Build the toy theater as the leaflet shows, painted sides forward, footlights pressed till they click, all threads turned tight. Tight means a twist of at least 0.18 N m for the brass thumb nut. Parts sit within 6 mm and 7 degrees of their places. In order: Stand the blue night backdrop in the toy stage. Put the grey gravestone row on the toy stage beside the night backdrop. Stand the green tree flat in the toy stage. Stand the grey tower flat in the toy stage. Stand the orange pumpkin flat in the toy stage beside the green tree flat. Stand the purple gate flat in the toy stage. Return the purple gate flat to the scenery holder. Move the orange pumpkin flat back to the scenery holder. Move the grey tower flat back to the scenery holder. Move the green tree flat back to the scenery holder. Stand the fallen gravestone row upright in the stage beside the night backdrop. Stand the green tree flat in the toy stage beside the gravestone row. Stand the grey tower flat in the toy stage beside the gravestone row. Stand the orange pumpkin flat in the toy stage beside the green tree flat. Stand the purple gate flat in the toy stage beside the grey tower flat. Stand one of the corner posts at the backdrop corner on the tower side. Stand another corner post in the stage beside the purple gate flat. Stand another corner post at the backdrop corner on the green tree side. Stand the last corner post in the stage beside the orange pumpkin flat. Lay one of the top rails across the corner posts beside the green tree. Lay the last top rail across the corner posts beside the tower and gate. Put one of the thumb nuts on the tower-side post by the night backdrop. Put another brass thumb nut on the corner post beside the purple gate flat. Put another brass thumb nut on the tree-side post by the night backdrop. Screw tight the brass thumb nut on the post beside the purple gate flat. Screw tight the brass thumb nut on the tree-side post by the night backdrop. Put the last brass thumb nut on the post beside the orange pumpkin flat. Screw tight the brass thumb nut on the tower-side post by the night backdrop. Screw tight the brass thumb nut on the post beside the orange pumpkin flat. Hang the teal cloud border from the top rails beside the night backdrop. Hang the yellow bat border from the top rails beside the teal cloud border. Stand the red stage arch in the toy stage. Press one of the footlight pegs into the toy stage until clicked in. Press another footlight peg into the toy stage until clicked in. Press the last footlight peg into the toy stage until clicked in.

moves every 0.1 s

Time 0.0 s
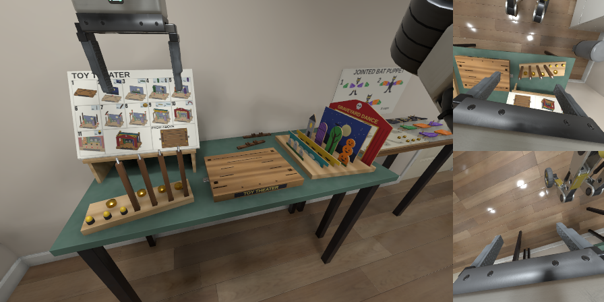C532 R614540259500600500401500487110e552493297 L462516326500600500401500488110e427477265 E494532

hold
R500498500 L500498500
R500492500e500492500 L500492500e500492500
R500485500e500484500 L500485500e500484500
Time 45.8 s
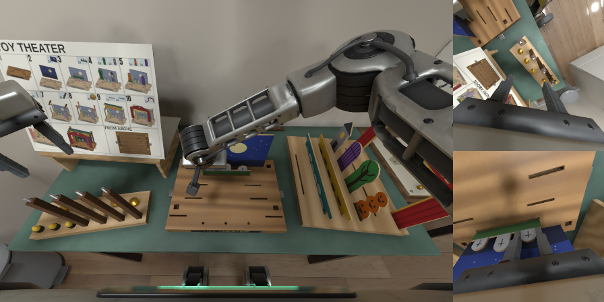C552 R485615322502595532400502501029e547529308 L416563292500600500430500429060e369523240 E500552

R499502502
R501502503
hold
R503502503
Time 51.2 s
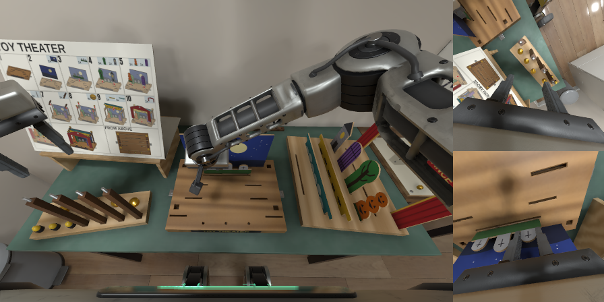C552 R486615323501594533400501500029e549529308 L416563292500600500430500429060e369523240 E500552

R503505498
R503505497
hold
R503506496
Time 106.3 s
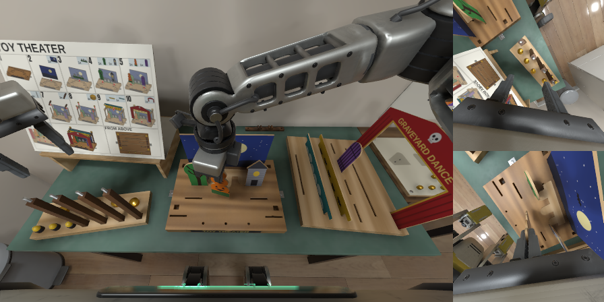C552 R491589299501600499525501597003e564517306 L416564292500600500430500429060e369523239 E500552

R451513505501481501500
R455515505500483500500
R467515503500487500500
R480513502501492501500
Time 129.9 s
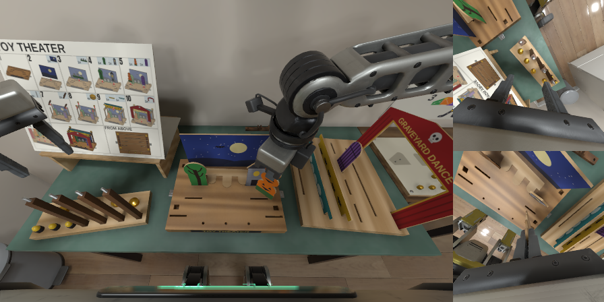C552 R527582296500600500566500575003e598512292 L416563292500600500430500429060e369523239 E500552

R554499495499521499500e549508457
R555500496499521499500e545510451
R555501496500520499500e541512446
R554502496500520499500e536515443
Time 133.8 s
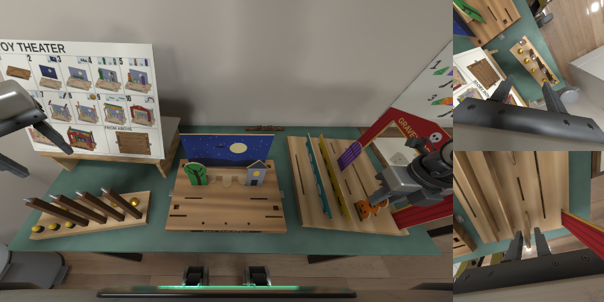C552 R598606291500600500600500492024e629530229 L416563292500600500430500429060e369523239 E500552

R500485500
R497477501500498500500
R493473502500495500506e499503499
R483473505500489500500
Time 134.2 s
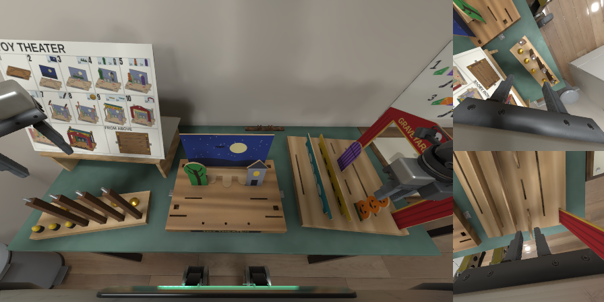C552 R596597291500600500600500495030e629531228 L416563292500600500430500429060e369523239 E500552

R469475509500481500500
R458479512500475500500
R453482513500472500500
R452485513500470500500
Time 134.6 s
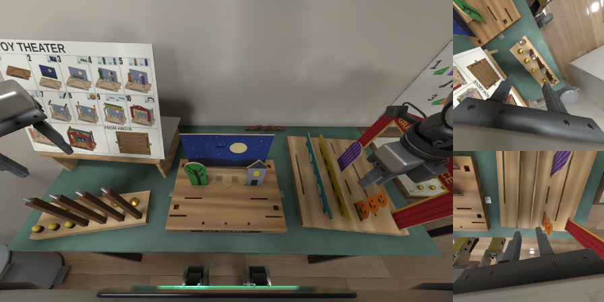C552 R580587296500600500596500529030e629527243 L416563292500600500430500429060e369523239 E500552

R451488513500470500500e487479554
R450490513500470501500
R450491514500470501500
R450494514500469501500
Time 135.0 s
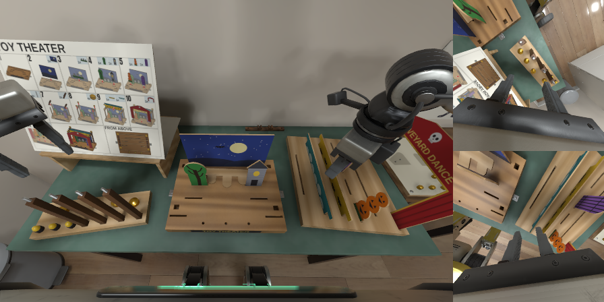C552 R558583301500600500573500568030e621518266 L416563292500600500430500429060e369523240 E500552

R450495514500469500500
R450497514500470500500e463487546
R450499514500470501500
R452503513500470501500
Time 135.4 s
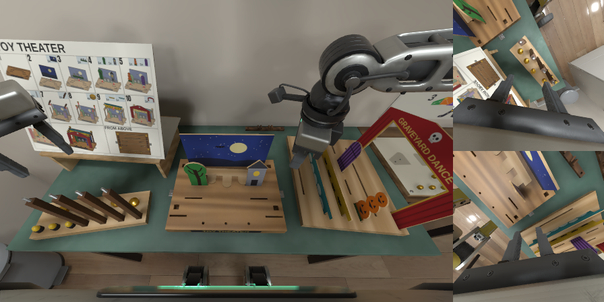C552 R537581307501600500535500594030e605513287 L416563292500600500430500429060e369523240 E500552

R454508513500472501500
R464511510500478500500
R477512506501486500500
R489510503501493501500
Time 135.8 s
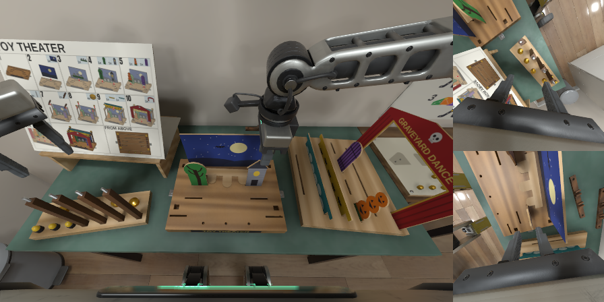C552 R521585311501600500502500600030e590515298 L416563292500600500430500429060e370523239 E500552

R497507501
R500504501
hold
hold
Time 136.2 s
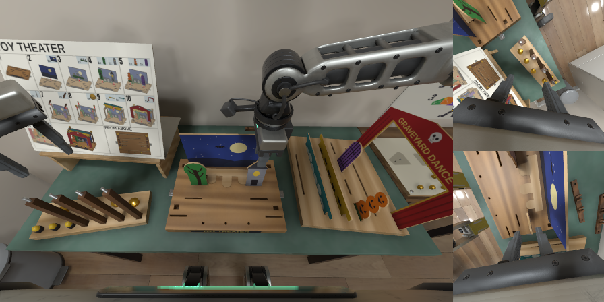C552 R520587312500600500500500600030e589516298 L416563292500600500430500429060e369523239 E500552

hold
hold
R500507500
R500515500
R500521500
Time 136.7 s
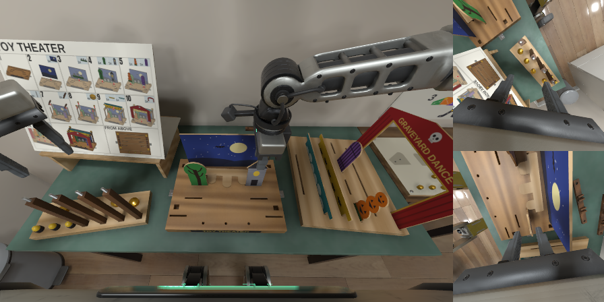C552 R520591312500600500500500600030e589518299 L416563292500600500430500429060e369523239 E500552

R500522500e496509503
R500518500e498506502
R500513500e499505501
R500507500
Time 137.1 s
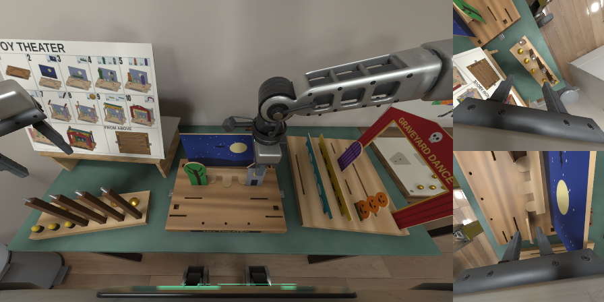C552 R520598312500600500500500600030e588521300 L416563292500600500430500429060e369522239 E500552

hold
hold
R500500500500500500470
hold
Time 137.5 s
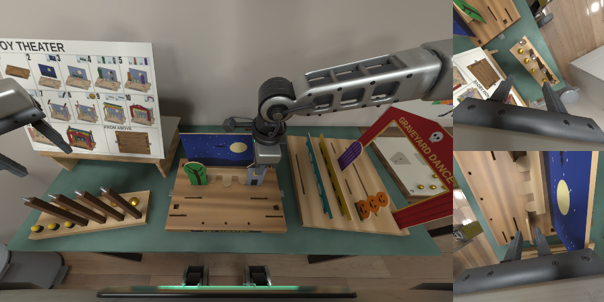C552 R520598312500600500500500600010e588521300 L416563292500600500430500429060e369522240 E500552

hold
hold
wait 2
R500491500
R501482500
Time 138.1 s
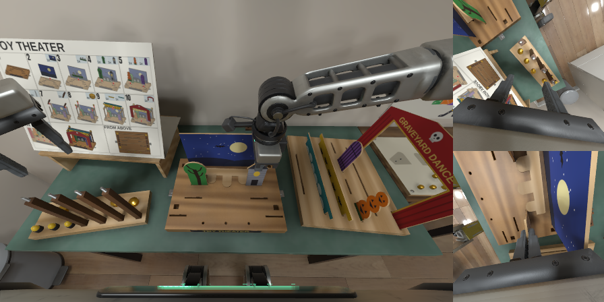C552 R520597312500600500500500600003e588521299 L416563292500600500430500429060e369522239 E500552

R502475501500501500500
R506472503500503500500
R518474509500511500500
R532477516500519500500
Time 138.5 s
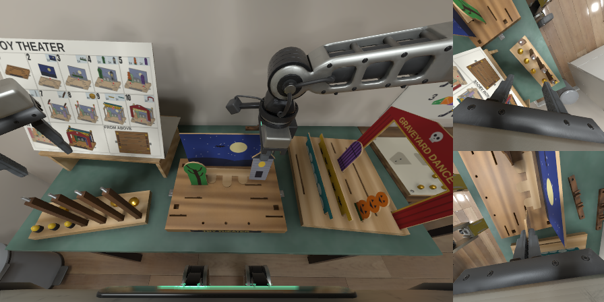C552 R524586313500600500508500600003e593515296 L416563292500600500430500429060e370522240 E500552

R543483521500524500500
R547488523500527500500e527495478
R549491524500528499500
R549493525500528499500
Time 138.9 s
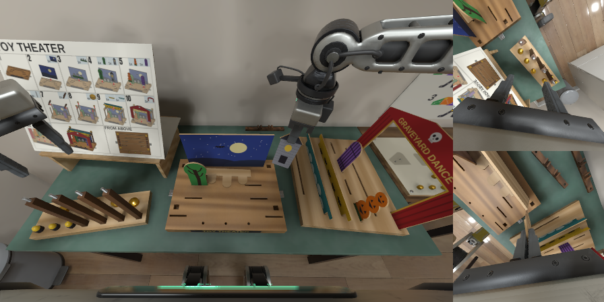C552 R543580323500600500545500589003e605514287 L416563292500600500430500429060e369523239 E500552

R549496525500528500500
R550498525500528500500
R550500524500528499500
R549502524500528499500
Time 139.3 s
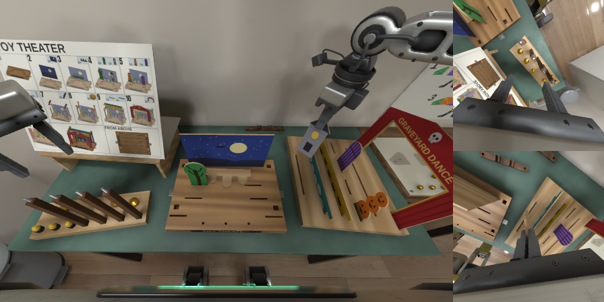C552 R565579334500600500578500563003e612516280 L416563292500600500430500429060e369523239 E500552

R549504525500529499500e505502494
R549506525500529500500e502502498
R548508525501528500500e500504501
R548512523501527499500e498506504
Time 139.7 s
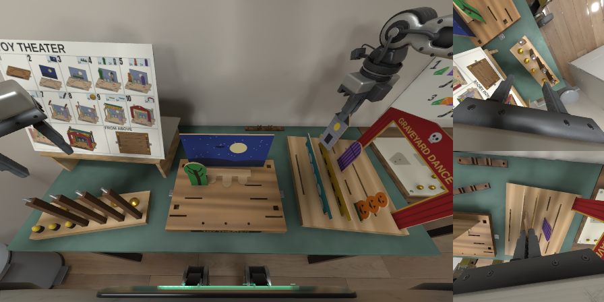C552 R586582345499600500597501524003e613518279 L416563292500600500430500429060e369523239 E500552

R544519522500525499500
R537524519500521499500
R523524512500513499500
R511519506501506499500
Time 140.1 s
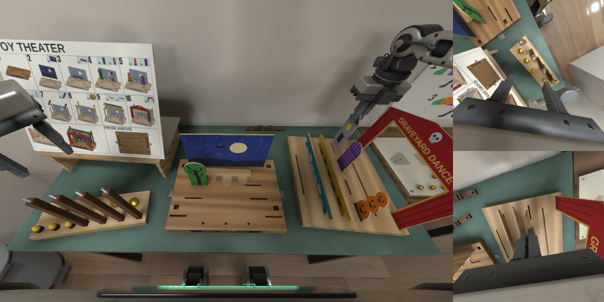C552 R602590353500600499600500494003e610522282 L416563292500600500430500429060e369523239 E500552

R503512502501502500500
R500507501
hold
R499501500
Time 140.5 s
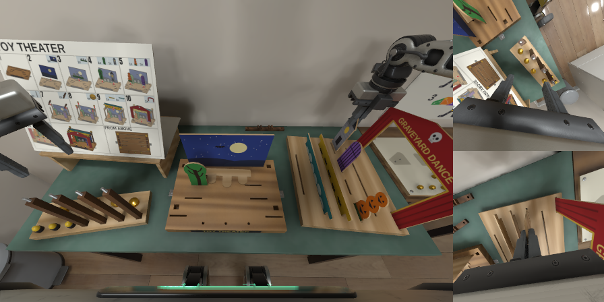C552 R603594353500600500600500492003e610524283 L416563292500600500430500429060e369523239 E500552

hold
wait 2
R500501500
R500503500
R500505500
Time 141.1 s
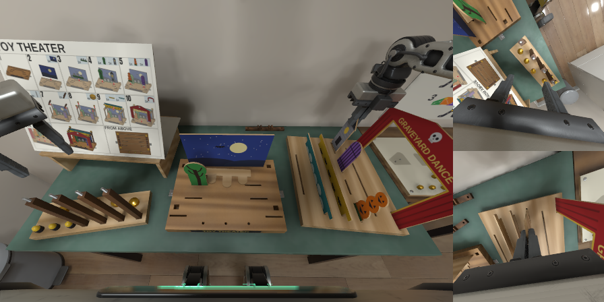C552 R603595353500600500600500492003e610524283 L416563292500600500430500429060e369523239 E500552

R500506500
R500506500
R500506500
R500506500
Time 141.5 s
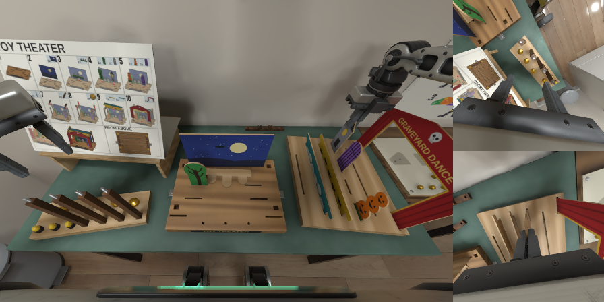C552 R602597353500600500600500492003e610525283 L416563292500600500430500429060e369523239 E500552

R500506500
R500505500
R500505500
R500505500
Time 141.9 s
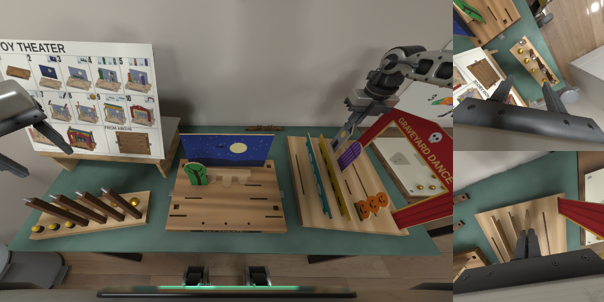C552 R602600353500600500600500492003e609526284 L416563292500600500430500429060e369523239 E500552

R500504500
hold
hold
R500500500500500500521
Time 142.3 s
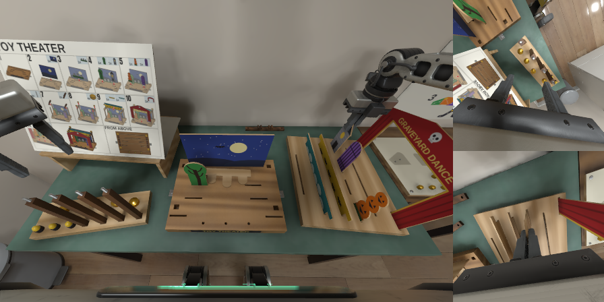C552 R602601353500600500600500492003e609527284 L416563292500600500430500429060e369523240 E500552

hold
hold
hold
R500495500
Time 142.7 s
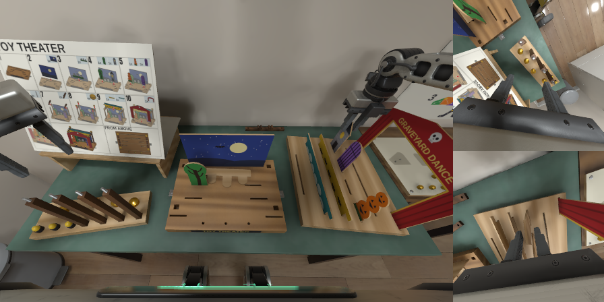C552 R602601353500600500600500492024e609527284 L416563292500600500430500429060e369523239 E500552

R500485500
R498476500500499500500
R494473498500498500500
R483474495500494500506
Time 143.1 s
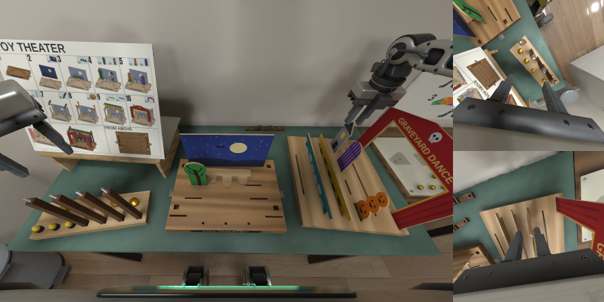C552 R601592353500600500600500493024e610523282 L416563292500600500430500429060e369523239 E500552

R469477490500488500500
R457481486500484500500
R451485484500482500500e498487501
R449488484499481500500
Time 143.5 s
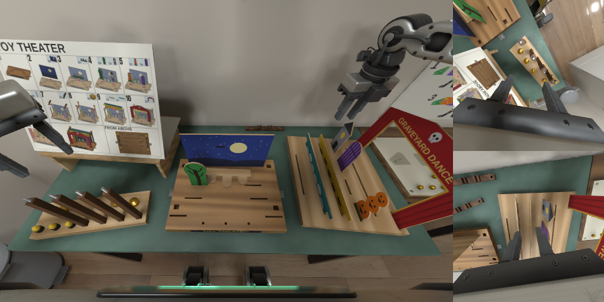C552 R585584347500600501599500515030e611518281 L416563292500600500430500429060e369523240 E500552

R448490484499480500500
R448492483499480500500
R448492483500481501500
R448493483500481501500
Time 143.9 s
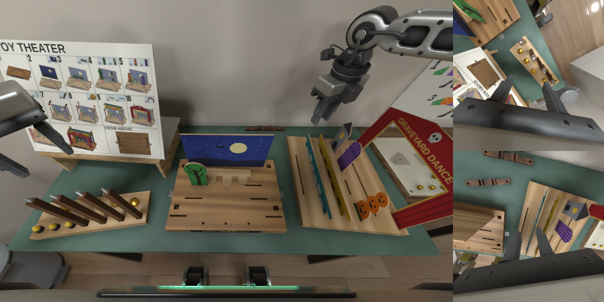C552 R562580340501600500590499543030e607515284 L416564292500600500430500429060e369523239 E500552

R447494484500480501500
R447496484499480500500
R448497483499481500500e474492519
R448497483500481500500
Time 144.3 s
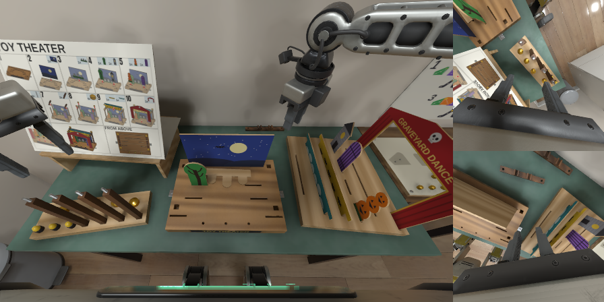C552 R539578333501600500574500568030e598513292 L416564292500600500430500429060e369523239 E500552

R448497483500480501500
R447499483500480501500
R447500483500481501500
R447501483500481500500
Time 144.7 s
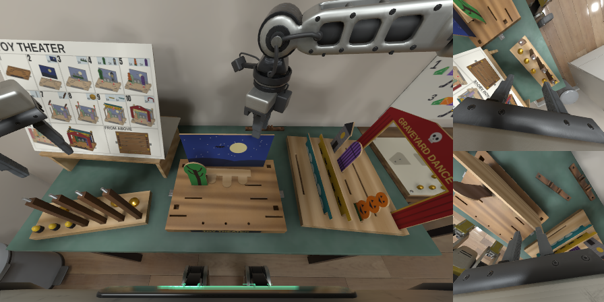C552 R517577325500600500551500586030e584511300 L416563292500600500430500429060e369523239 E500552

R448502484500480500500
R448504484500480500500e456499512
R448506484500481501500
R449509484500481501500
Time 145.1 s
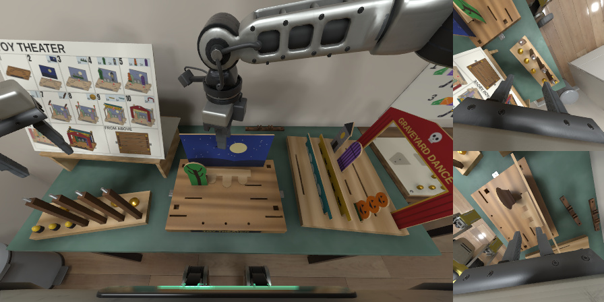C552 R494579318501600500523500597030e564512305 L416563292500600500430500429060e369523240 E500552

R451514485500482501500
R461516487500485500500
R475517491500491500500
R488514496500495501500
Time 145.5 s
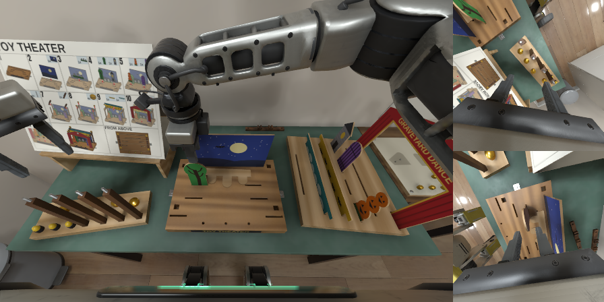C552 R477585312501600500502500600030e548517307 L416563292500600500430500429060e370523240 E500552

R496510499
R499505500
hold
hold
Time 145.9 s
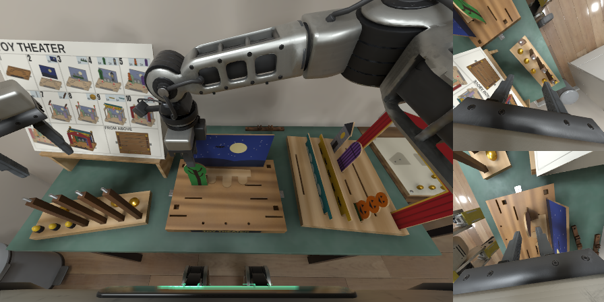C552 R476588312500600500500500600030e547518307 L416563292500600500430500429060e369523239 E500552

hold
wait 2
R500508500
R500516500
R500520500
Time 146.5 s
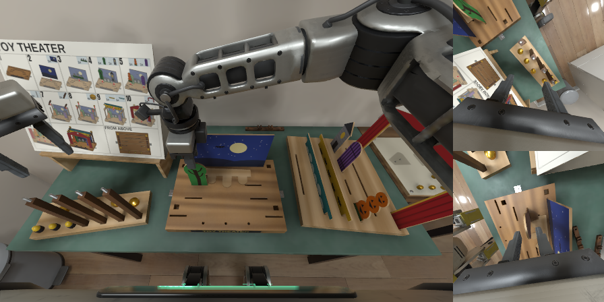C552 R476591312500600500500500600030e547520307 L416563292500600500430500429060e369523239 E500552

R500521500
R500518500
R500514500
hold
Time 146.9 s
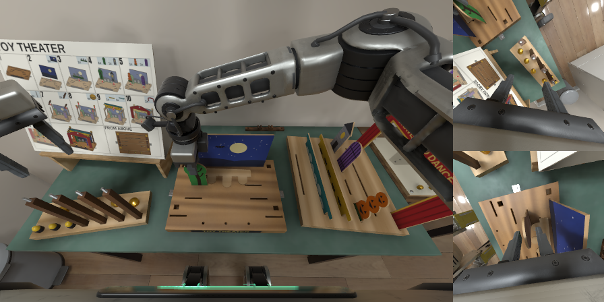C552 R476599312500600500500500600030e546524307 L416563292500600500430500429060e369523239 E500552

R500502500
hold
R500500500500500500470
hold
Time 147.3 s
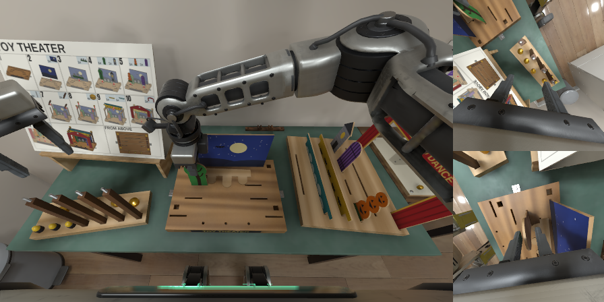C552 R476599312500600500500500600012e546525307 L416563292500600500430500429060e369523239 E500552

hold
hold
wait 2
R500491500
R500482500
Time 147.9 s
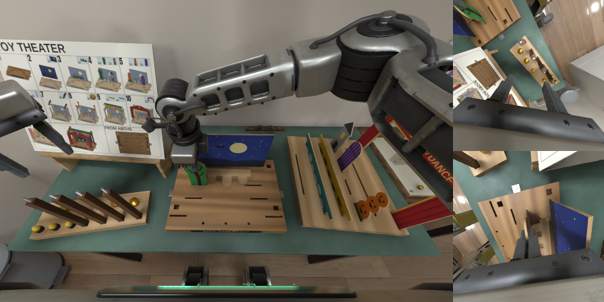C552 R476598311500600500500500600003e546524307 L416563292500600500430500429060e369523239 E500552

R502476500500501500500
R506474500500502499500
R519475500500507499500
R534478500500513500500
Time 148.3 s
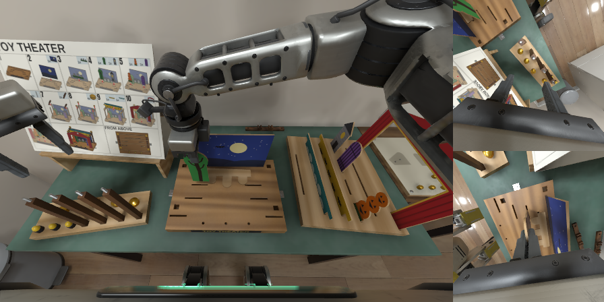C552 R480587312500600500505500600003e550518307 L416564292500600500430500429060e370523239 E500552

R545482500500518500500
R550486500500520500500e548486493
R552489499500520500500e550487489
R553491499499520500500e551490485
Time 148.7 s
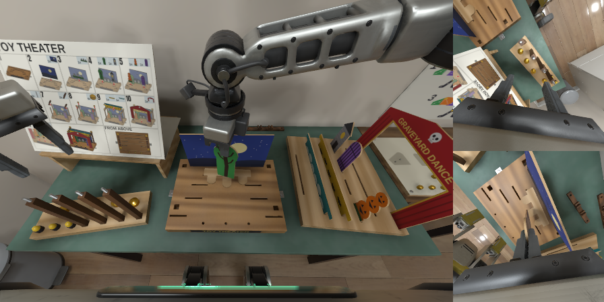C552 R500581312499600501533499595003e571512304 L416564292500600500430500429060e369523239 E500552

R554493500499520499500
R553494500500521499500
R553495500500521500500
R554496500500520500500
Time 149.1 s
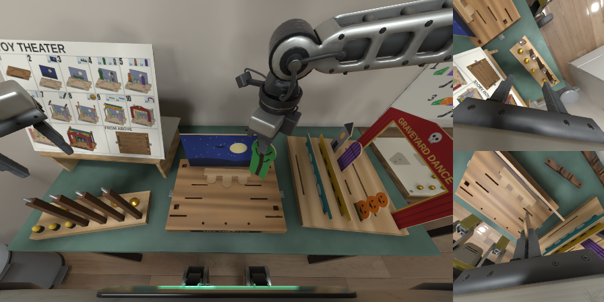C552 R524578312499600500560500580003e593510295 L416564292500600500430500429060e369523239 E500552

R554498500500520499500
R553499500500521499500
R553500499499521500500e535504463
R554501499499520500500
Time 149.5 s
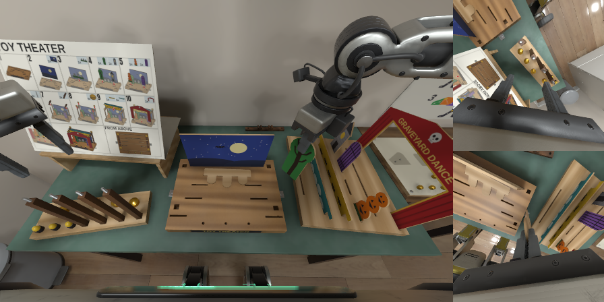C552 R547577312499600500582500558003e611512279 L416564292500600500430500429060e369523239 E500552

R553502500500520499500
R553504500500521499500
R553506500500521499500
R553508500500520500500
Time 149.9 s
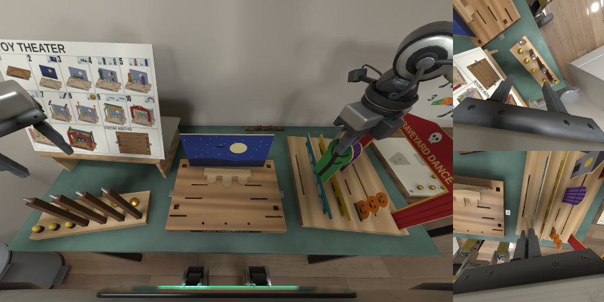C552 R570579312500600500595500530003e623518262 L416564292500600500430500429060e369523239 E500552

R552512500500520500500
R551515500500519499500
R546521500500517499500
R539526500500515499500
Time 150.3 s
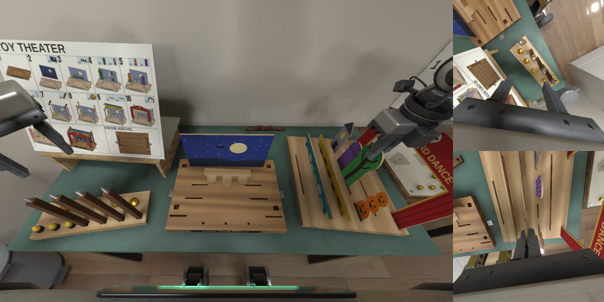C552 R592586312500600500600500502003e627524249 L416564292500600500430500429060e369523239 E500552

R525524500500510499500
R512519500500505500500
R504512500
R501506500
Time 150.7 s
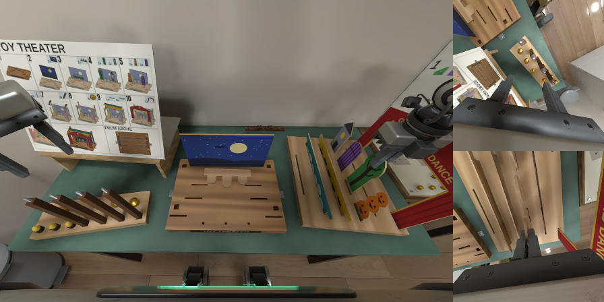C552 R599594312500600500600500492003e628526247 L416564292500600500430500429060e369523239 E500552

hold
hold
hold
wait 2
R500502501
